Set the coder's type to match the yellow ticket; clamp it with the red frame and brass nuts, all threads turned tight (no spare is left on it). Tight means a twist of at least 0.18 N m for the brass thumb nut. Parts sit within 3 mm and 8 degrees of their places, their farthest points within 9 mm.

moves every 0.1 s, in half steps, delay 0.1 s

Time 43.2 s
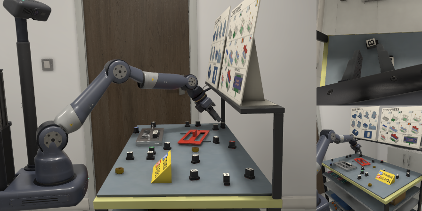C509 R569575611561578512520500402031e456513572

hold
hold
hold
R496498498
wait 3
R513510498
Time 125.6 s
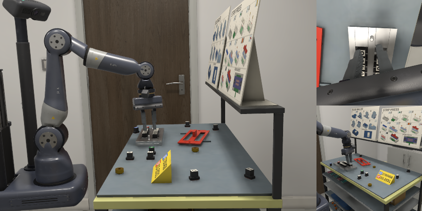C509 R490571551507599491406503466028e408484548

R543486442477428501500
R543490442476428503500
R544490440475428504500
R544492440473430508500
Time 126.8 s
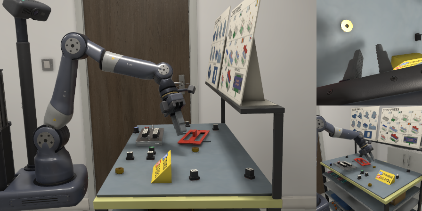C509 R518567515525587457528451418028e424488544

R543504442463440525500
R542506443462442527500
R543508442460444531500
R544508440458444531500
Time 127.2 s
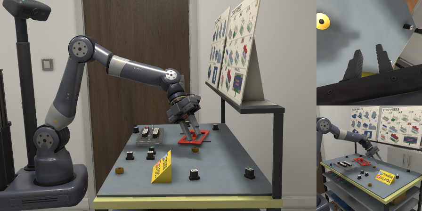C509 R529568500531578445572443461028e432491542

R543510442458446531500
R542510443458448534500
R543512442457450536500
R542516441456452538500
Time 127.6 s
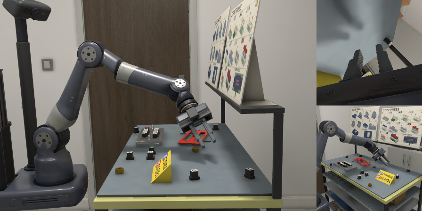C509 R539570488536568436591460510028e441496539

R543520442456454539500
R543522442460462535500
R540524440471474523500
R535522440484486512500
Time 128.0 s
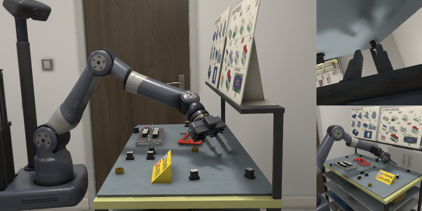C509 R549575475540558429589494545028e450504534

R531514444494494503500
R524508452
R518506464500500500500
R513502477
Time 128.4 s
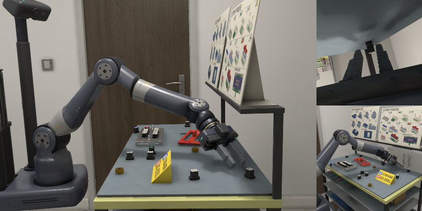C509 R555579463541555428587500549028e457511528

hold
R498498499
hold
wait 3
R496498503
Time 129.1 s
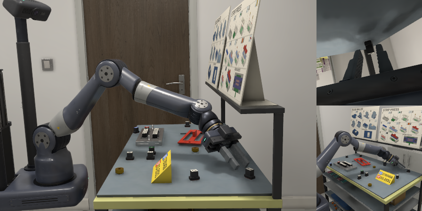C509 R557579461541556428587500549028e458513526

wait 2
R497498501
hold
R499498497
R507500483
R514504471
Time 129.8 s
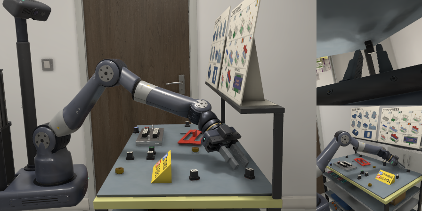C509 R556579461541556428587500549028e458513527

R515504469
R511502476
R505500487
hold
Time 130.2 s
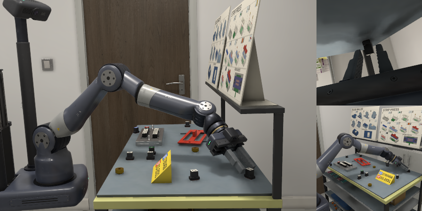C509 R560580455541556428587500549028e461517523

hold
hold
R497498501501498498480
hold
R498498499500500500500
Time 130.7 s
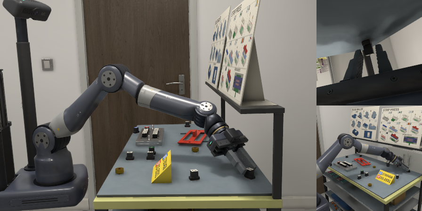C509 R560580455542556428587499550022e461517523

hold
hold
hold
R493496508
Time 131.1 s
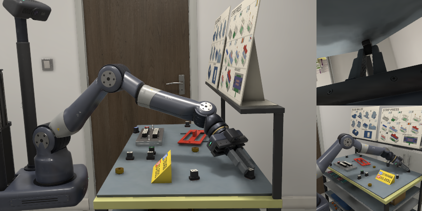C509 R560580455542556428587499550014e461517523

R486494522
R478490536
R471486548
R468486553
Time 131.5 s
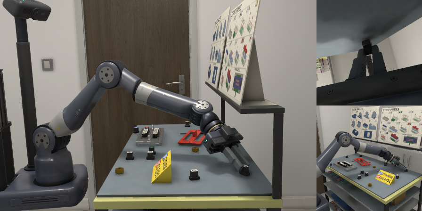C509 R557579461542556428587499550014e459514525

R467488555
R463482555
R464474553500498500500
R458466557500496500500
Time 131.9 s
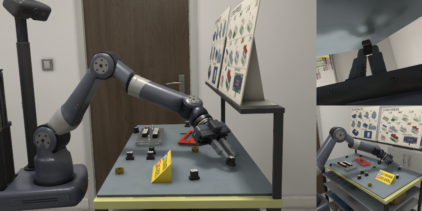C509 R550576473542555428587499550014e453506532

R446464561502492501500
R434464566502490501500
R429472571502488501500
R427480574502486501500
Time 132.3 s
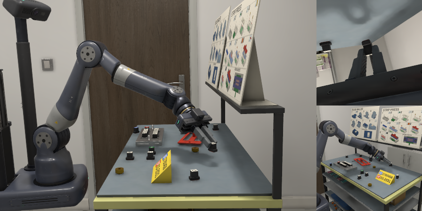C509 R538569486546556431583499556014e440496538

R426486576501486503500
R427492574502488501500
R426498576502488501500
R427504574500486500500
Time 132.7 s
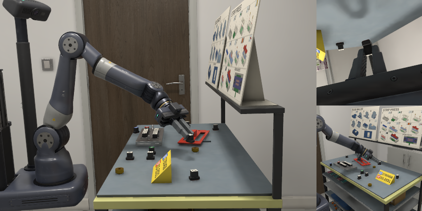C509 R522566503553556437577499564014e423487544

R429508575500486500500
R428514577500486500500
R429520575500488500500
R433526568500488500500
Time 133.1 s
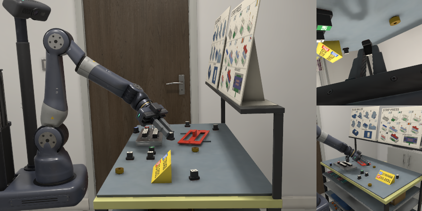C509 R506568520559556442570499571014e407484547

R441532561500488500500
R456534547500492500500
R476534528500496500500
R489526512
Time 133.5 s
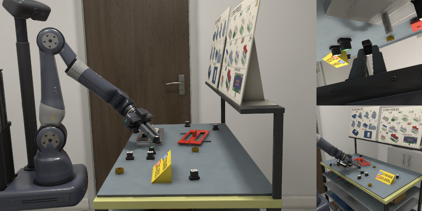C509 R495575531564555446565499576014e400483548

hold
hold
hold
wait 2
R503500499
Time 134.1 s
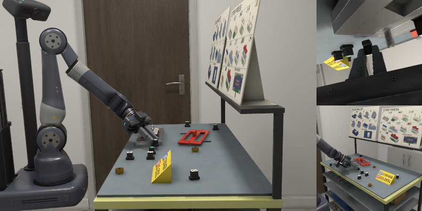C509 R494578532564555446565499576014e402483549

hold
R501500498
hold
hold
R500508500
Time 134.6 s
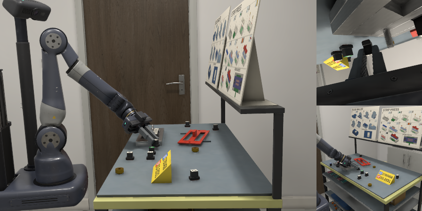C509 R495578532564555446565499576014e402483549

R500516500501498503500
R498516499
R498510499500500500500
hold
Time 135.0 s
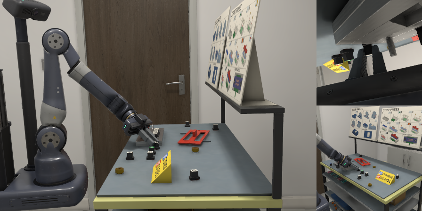C509 R495580532564556447564500577014e404483549

hold
hold
R500502500502500501517
hold
hold
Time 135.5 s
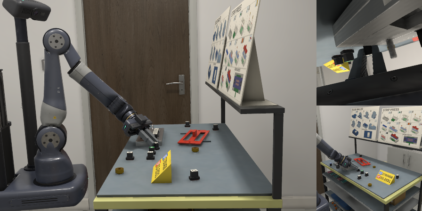C509 R495581532564556447564500577014e405483549

R500502500500500500500
hold
hold
hold
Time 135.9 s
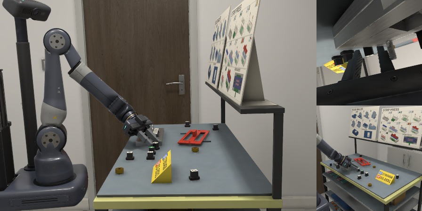C509 R495581533564556447564500577031e405483550

hold
R499488497503500499500
R499470497504502500500
R498462499516510500500
R500466500535522499500
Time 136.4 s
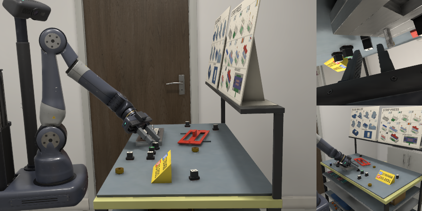C509 R494577532563558448565497576031e402483548

R499474497548532499500
R499484497552538501500
R500494500552542501500
R500498500551544503500
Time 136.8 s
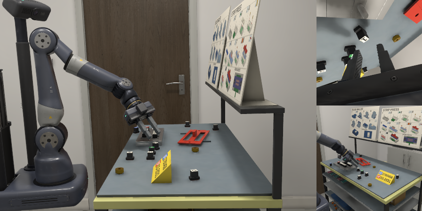C509 R494572532551574457582474552031e395482546

R498502499547546505500
R498504499545550509500
R500506500544552511500
R501506498542552511500
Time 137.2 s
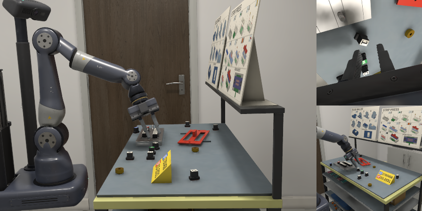C509 R494572532534589471594467509031e398483546

R499508497538554514500
R498508499534554517500
R498508499531552519500
R499510497526550519500
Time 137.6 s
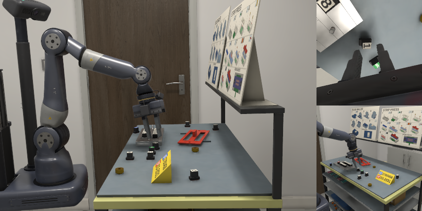C509 R494574532515598487591481463031e407483545

R501510498521542516500
R500510500516532513500
R498506499509520509500
hold
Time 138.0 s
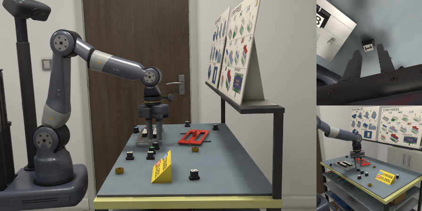C509 R494576532502600499578498437031e416485543

hold
R500500500
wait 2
R499512502
R499526502
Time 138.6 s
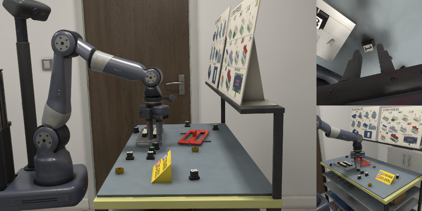C509 R494577531501600500577499436031e417486543

R497528501
R498520499
R500510500
hold
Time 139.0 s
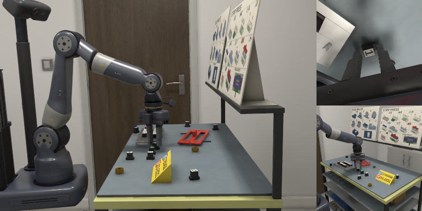C509 R494582532501600500577499436031e419486543

hold
hold
R498498499500500500479
hold
hold
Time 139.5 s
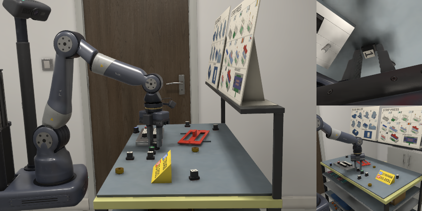C509 R494582532501600500577499436026e419486543

hold
hold
hold
R497490505500496500500
R492472514500490500500
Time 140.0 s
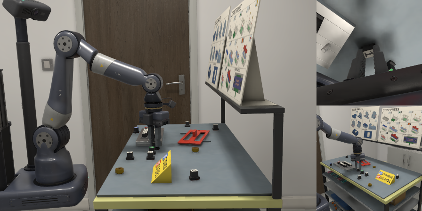C509 R494582532501600500577499436018e419486543

R487450525500480500500
R482434538500470500500
R476440553500460500500
R469466565500452500500
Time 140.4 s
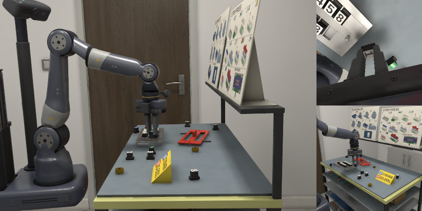C509 R492572537501600499585499448018e412485544

R468492567502450501500
R468506567502450501500
R474514552500460500500
R484518530500476500500
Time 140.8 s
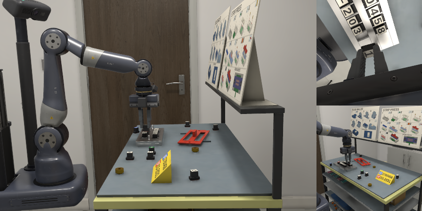C509 R484569553501600500599499486018e405483547

R492516514502488501500
hold
hold
R498500499
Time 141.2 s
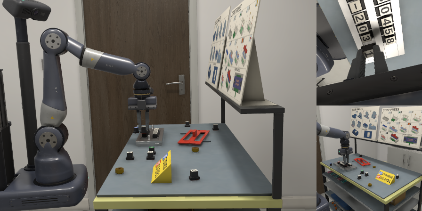C509 R483572556501600500600499494018e404483547

hold
R500510500
R501526498498500499500
R500532500
R498524499
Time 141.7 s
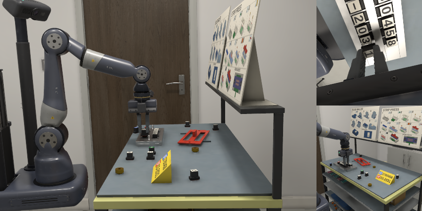C509 R483576556501600499600499494018e405483548

R499516497
R501514498
R500510500
hold
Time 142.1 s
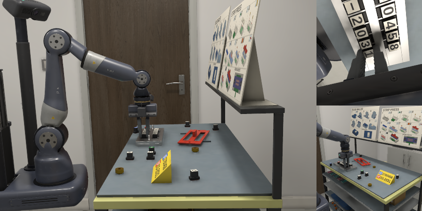C509 R483579556501600499600499494018e407484548

hold
R500500500
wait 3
R499500497500500500513
hold
hold
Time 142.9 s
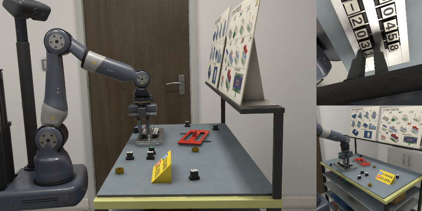C509 R483579556501600499600499494018e407484548

hold
R499492497500502500500
R503472490500508500500
R510458474500520500500
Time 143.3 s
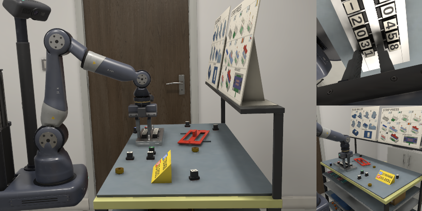C509 R483579556501600499600499494031e407484548

R521460445500544500500
R529468422500564500500
R533474411500572500500
R535480407501574498500
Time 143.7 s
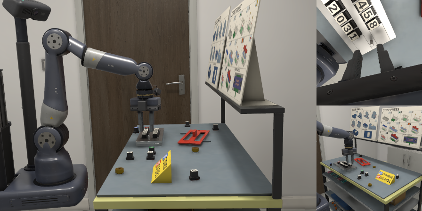C509 R487571545501600499593499464031e407484546

R534484409501574498500
R534486409500574500500
R536490410500574500500
R536492410500574500500
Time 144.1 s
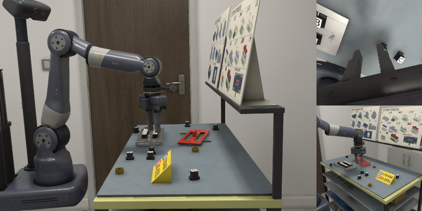C509 R495567525501600500560499420031e415485542

R534494409498574499500
R534498409498574499500
R534500409500574500500
R534502409500574500500
